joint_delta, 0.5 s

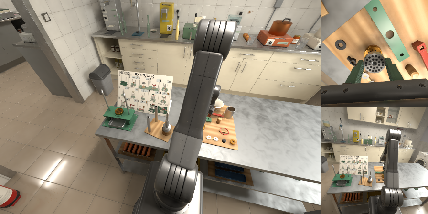R joints 8 46 94 0 40 -66, 518 -128 101, 0 0 -100, 86 -52 0, 49. Torso joints 538. Base. Head 13 45. Camera -89 18 762, 69 16 -71, 23 -97 0

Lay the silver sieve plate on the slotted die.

R337427485504588659490 B500500500
